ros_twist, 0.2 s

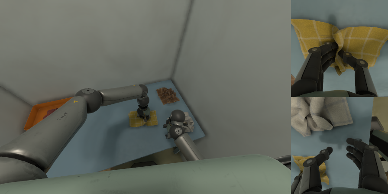R 372 -197 846, 3 2 -100, -100 -5 -3, 36, tips 0 -28 145, 23 26 146, 0 26 146, -23 26 146. L 509 -31 817, -1 0 -100, -1 100 0, 0, tips 0 5 142, 23 -10 145, 0 -13 145, -23 -10 145. Base. Head -6 53. Camera 127 -8 1589, 60 -6 -80, -10 -100 0

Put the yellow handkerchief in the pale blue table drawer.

right_twist: {linear: {x: 0.000, y: 0.000, z: 0.000}, angular: {x: 0.00, y: 0.00, z: 0.00}}
right_gripper: {position: 0.037}
right_thumb: {thumb_x: 0.000, thumb_y: 0.000, thumb_z: 0.000}
right_index: {index_x: 0.000, index_y: 0.000, index_z: 0.000}
right_middle: {middle_x: 0.000, middle_y: 0.000, middle_z: 0.000}
right_ring: {ring_x: 0.000, ring_y: 0.000, ring_z: 0.000}
left_twist: {linear: {x: -0.005, y: -0.010, z: 0.011}, angular: {x: 0.49, y: 0.03, z: 0.02}}
left_gripper: {position: 0.000}
left_thumb: {thumb_x: 0.000, thumb_y: 0.014, thumb_z: 0.010}
left_index: {index_x: 0.000, index_y: -0.008, index_z: 0.005}
left_middle: {middle_x: 0.000, middle_y: -0.005, middle_z: 0.002}
left_ring: {ring_x: 0.000, ring_y: 0.000, ring_z: 0.000}
cmd_vel: {linear: {x: 0.000, y: 0.000}, angular: {z: 0.00}}
head: {pan: 0.00, tilt: 0.00}
